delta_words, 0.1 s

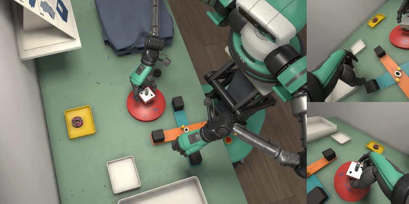R 28 1272 628, 25 91 -34, -81 1 -58, 45, tips 15 5 124, 15 88 126, 6 43 71, -10 40 61, -22 40 55. L 174 1216 389, 1 100 -1, 97 -1 25, 40, tips 15 -9 124, 15 -85 125, 6 -43 74, -10 -40 66, -22 -38 59. Camera 1369, 4 91 42, 100 -5 0

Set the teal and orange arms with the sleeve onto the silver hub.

R left 7 up 10 away 9 close 1t501501500i500500500m500500502r500500501l501500503 L right 4 down 4 near 1 close 11t500494500i500506500m500500500r500500500l501499499
